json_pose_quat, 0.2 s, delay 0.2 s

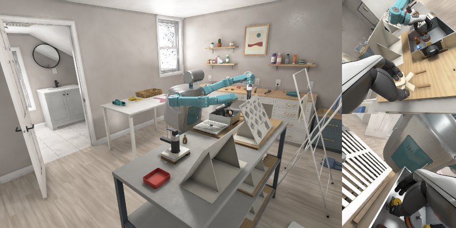R 431 25 67, 0 0 -100, -100 -4 0, 37, tips 9 17 125, 21 69 126, 5 69 125. L 531 392 192, 0 0 -100, -46 89 0, 35, tips 15 -22 124, 21 -71 125, 4 -72 125. Base. Camera 1250 -1461 665, -66 68 -32, 73 69 -4
{"right": {"position": [0.431, 0.025, 0.067], "rotation": [0.002, -0.720, 0.694, -0.001], "gripper": 0.037, "thumb": [0.009, 0.017, 0.125], "index": [0.021, 0.069, 0.126], "middle": [0.005, 0.069, 0.125]}, "left": {"position": [0.531, 0.392, 0.192], "rotation": [0.001, 0.235, -0.972, 0.001], "gripper": 0.035, "thumb": [0.015, -0.022, 0.124], "index": [0.021, -0.071, 0.125], "middle": [0.004, -0.072, 0.125]}, "base": [0.000, 0.000, 0.000]}

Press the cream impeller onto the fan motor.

{"right": {"position": [0.405, 0.034, 0.067], "rotation": [0.001, -0.719, 0.695, -0.001], "gripper": 0.030, "thumb": [0.018, 0.025, 0.124], "index": [0.021, 0.070, 0.126], "middle": [0.004, 0.069, 0.125]}, "left": {"position": [0.531, 0.392, 0.193], "index": [0.022, -0.071, 0.125]}}
